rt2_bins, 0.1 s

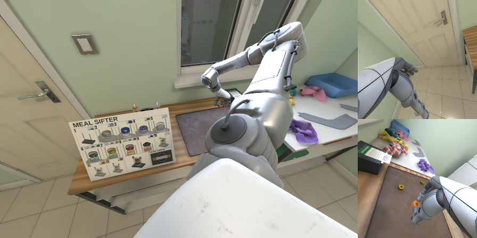R 275 -738 113, -1 -3 -100, -90 -44 2, 6, tips 17 34 122, 18 67 124, 7 47 74, -11 45 66. L 490 448 372, 0 0 -100, -100 0 0, 104, tips 9 10 133, 25 -112 135, 6 -113 135, -11 -113 131. Base. Head -51 45. Camera 103 -64 627, 44 -55 -71, -78 -62 0

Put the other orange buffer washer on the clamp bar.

0 132 145 136 128 128 116 255 128 128 128 128 128 128 128 128 128 128 128 128 128 128 128 128 128 128 0 128 128 128 128 128 128 128 128 128 128 128 128 128 128 128 128 128
